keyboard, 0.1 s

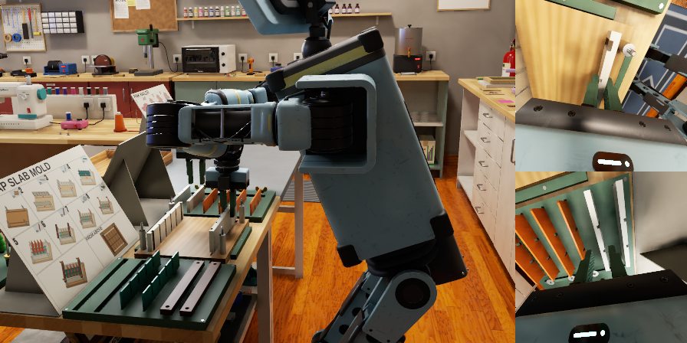R -203 478 1674, -1 100 -1, -98 -1 20, 26. L -91 501 1430, -1 100 0, 98 1 -19, 11. Base. Camera 555, -1 26 97, 100 2 0

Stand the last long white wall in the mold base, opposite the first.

L> f3 x11
